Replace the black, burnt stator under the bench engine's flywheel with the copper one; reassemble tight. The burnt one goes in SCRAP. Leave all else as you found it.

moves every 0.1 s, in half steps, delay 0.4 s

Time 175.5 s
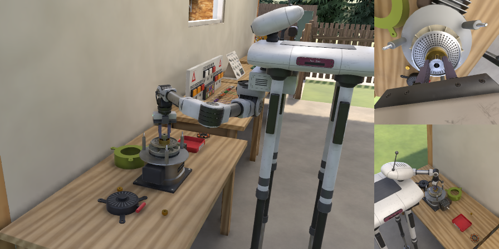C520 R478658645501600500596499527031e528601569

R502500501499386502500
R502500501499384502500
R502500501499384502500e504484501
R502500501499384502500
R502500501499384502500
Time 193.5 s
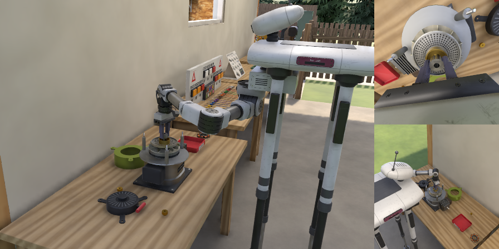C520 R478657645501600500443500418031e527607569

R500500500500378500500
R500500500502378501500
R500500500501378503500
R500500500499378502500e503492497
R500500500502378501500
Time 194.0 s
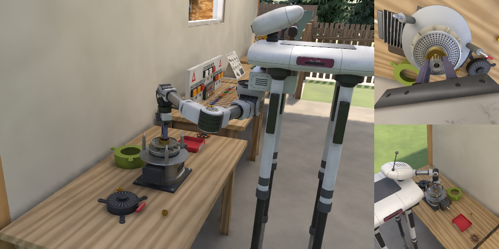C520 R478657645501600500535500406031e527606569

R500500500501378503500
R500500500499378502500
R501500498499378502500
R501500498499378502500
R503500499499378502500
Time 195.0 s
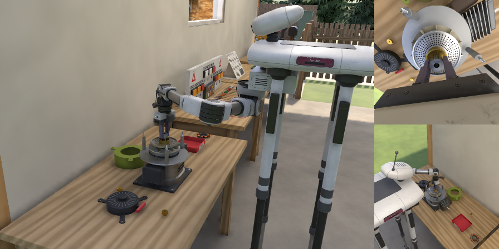C520 R478657645500600500554500584031e529598569

R502500501500378500500
R502500501500378500500e504480501
R502500501500378500500
R502500501499382502500
R501500503499394502500
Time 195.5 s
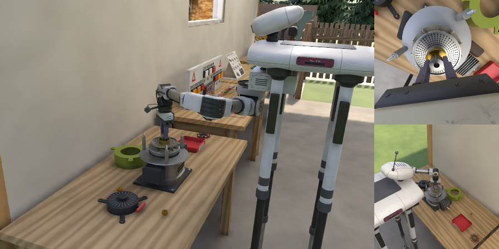C520 R478657645501600500449500586031e529593569

R501502503499412502510
R501502503499448502500
hold
R501502503499498502500
R500500500500506500500
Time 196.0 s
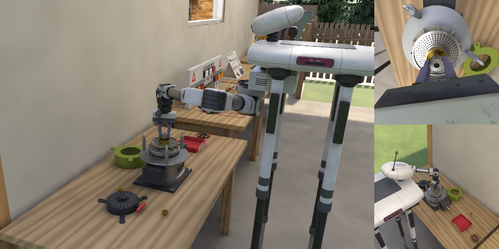C520 R478656645501600500400501500031e530586571

R501498498500532500500e499514496
R500500500500564500500
R500500500500590500500
R498500499500604500500
R498500499500612500500
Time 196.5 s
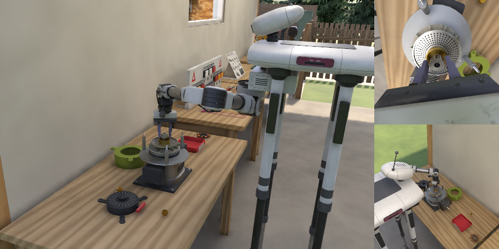C520 R478657645501600500401501488041e530585571

R500500500500614500500
R500500500500614500500
R500500500499612502500
R500500500499612502500e496526499
R500500500500614500500
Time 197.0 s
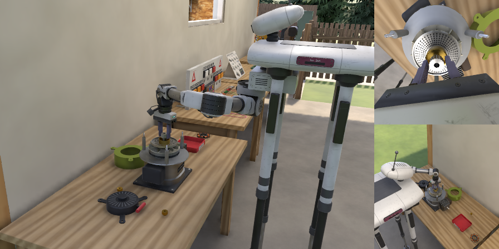C520 R478657645501600500428500569041e530590570

R500500500498614499500
R500500500498614499500
R500500500500614500500
R500500500500612500500
R500500500500612500500
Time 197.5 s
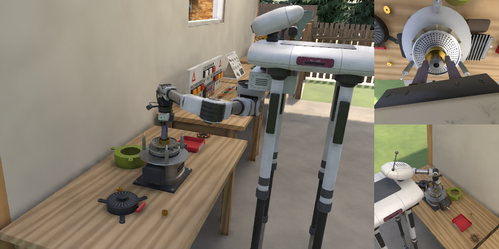C520 R478657645500600500522500597041e529596569

R500500500498614499500
R500500500498614499500
R500500500500614500500
R500500500500612500500e498522499
R500500500500612500500
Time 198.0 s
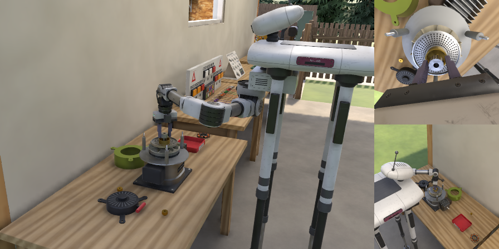C520 R478657645500600500595500531041e529600569

R500500500498614499500
R498500499498612499500
R500500500500600500500
R500500500500582500477
R501500498500548500500
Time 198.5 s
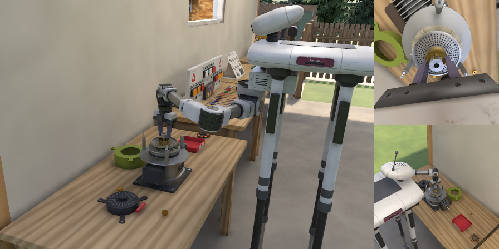C520 R478657645500600500575500434041e528604568

hold
hold
hold
hold
R500500500500468500500
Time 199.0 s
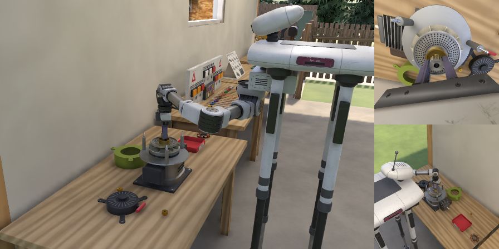C520 R478657645500600500516500401031e528606569

R500500500500432500500
R500498500500406500500
R500498500500394500500e499490502
R500498500500386500500
R500498500500384500500
R500498500502384501500
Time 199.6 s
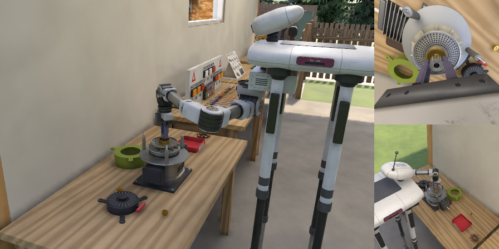C520 R478657645500600500546500411031e528605569

R500498500502386501500e502488501
R500496500500386500500
R500496500500384500500
R502496501502384501500
R502496501502384501500e504488499
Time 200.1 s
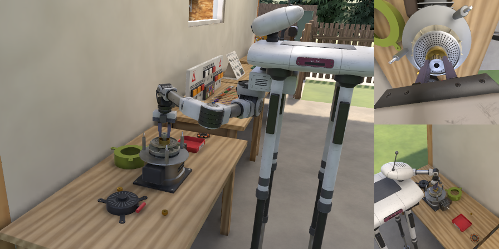C520 R478656645500600500600500494031e528602569

R502496501500384500500
R502496501500384500500
R502494501502386501500
R502494501502386501500e504482501
R502494501500384500500
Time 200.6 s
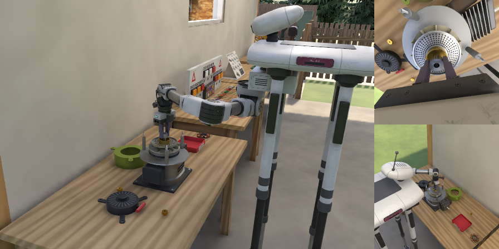C520 R478656645501600500555500584031e529598569

R502494501499384502500
R502494501501384503500
R502496501502388501500
R500498500501400498500e501484504
R500498500501418498500
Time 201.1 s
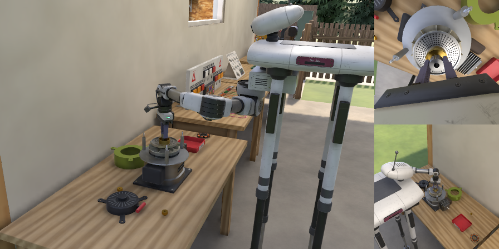C520 R478656645501600500454500589031e529593569

R500498500500450500500
hold
hold
hold
R500484500
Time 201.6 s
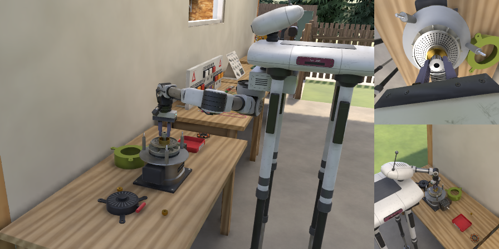C520 R478655645500600500402500522031e530587570

R501464498500504500500
R503440484500528500500
R502426467500558500500
R503436446500588500500
R502456435498608499500
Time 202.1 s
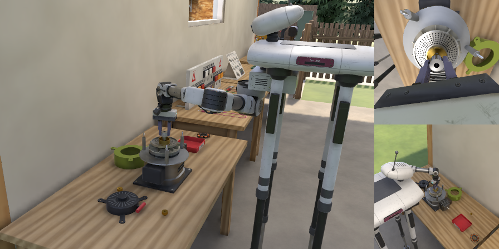C520 R478653645500600500402500519031e530586571

R502474429498618499500
R502486429498620499500e535548469
R503498427500622500500
R502506429500622500500
R502514429498622499500
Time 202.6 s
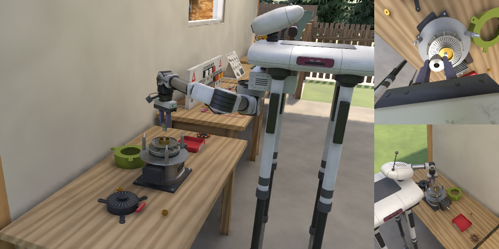C520 R479639633500600500437500578031e538585566

R502522429498622499500
R502534429498620499500
R504546430498620499500
R504560430498620499500
R501574431500618500500e547532486
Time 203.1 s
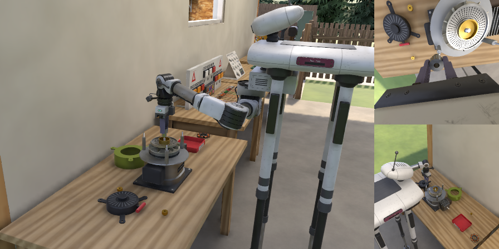C520 R479640614500600500541500591031e548598559

R502596435500612500500
R503612440498602499500e540534492
R501626450498584499500
R500630460500566500500
R500634475500546500500
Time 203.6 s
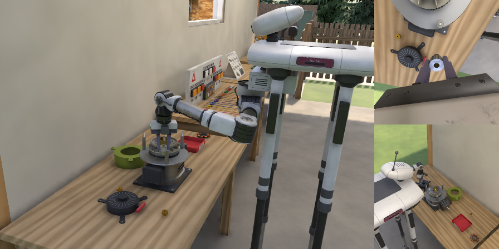C520 R480656596500600500600500507031e559610554

R499632483499530502500
R499616491499516502500
R499592496500508500500e499548510
R500562500500502500500
R500536500
